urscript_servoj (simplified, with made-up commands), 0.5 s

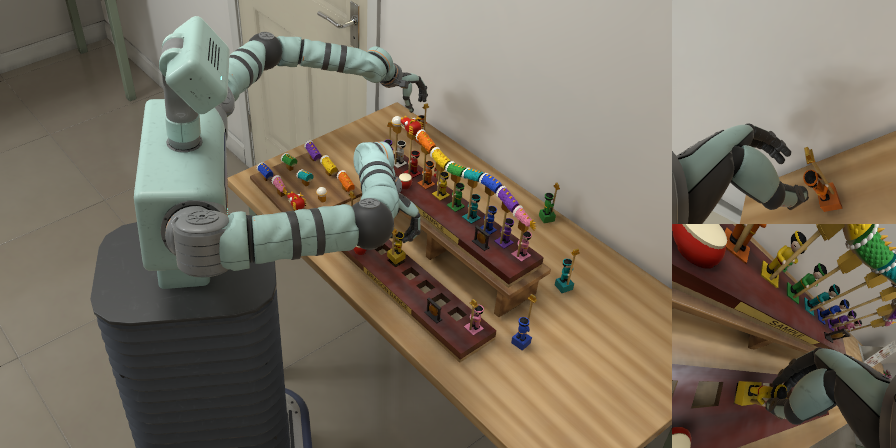R joints 92 17 -86 85 102 -113 133, 457 38 112, -23 -18 -95, 96 -22 -19, 14, tips 13 27 104, 20 53 105, 6 54 105. L joints 48 77 -52 74 66 -51 89, 589 549 121, 27 -12 -95, -68 -72 -10, 40, tips 13 -13 105, 20 -66 105, 5 -65 105. Torso joints 299. Base. Camera 196 -1314 1381, 7 74 -67, 99 -10 -2
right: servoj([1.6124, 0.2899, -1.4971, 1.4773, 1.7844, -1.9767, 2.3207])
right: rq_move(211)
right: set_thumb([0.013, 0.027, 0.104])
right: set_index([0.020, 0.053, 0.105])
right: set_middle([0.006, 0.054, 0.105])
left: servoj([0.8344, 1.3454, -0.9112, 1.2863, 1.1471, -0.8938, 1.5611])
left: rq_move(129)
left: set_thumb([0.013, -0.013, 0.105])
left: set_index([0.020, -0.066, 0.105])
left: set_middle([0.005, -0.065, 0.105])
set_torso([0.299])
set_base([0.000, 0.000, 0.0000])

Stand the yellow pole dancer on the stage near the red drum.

right: servoj([1.6041, 0.2830, -1.5096, 1.4637, 1.7820, -1.9753, 2.3111])
right: rq_move(254)
right: set_thumb([0.013, 0.036, 0.101])
right: set_index([0.020, 0.051, 0.105])
right: set_middle([0.005, 0.046, 0.102])
left: servoj([0.8339, 1.3453, -0.9113, 1.2848, 1.1477, -0.8923, 1.5594])
left: set_thumb([0.012, -0.014, 0.105])
set_base([0.000, 0.000, -0.0003])
